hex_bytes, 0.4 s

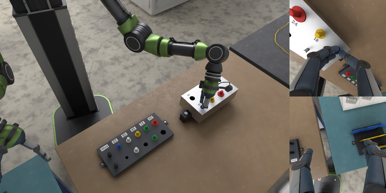R -397 691 254, 19 85 -50, -89 -6 -46, 126, tips 0 -75 146, 12 74 147, -12 74 147. L 258 767 566, 1 100 1, -23 1 -97, 3, tips 0 11 145, 12 -7 146, -12 -12 147. Base. Camera 896, 0 79 62, 100 0 0

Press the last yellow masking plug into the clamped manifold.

80080080080080080000080080080080080080080080080058098069D70A9E77F4DA780084980180079C80D8007BF802800800800
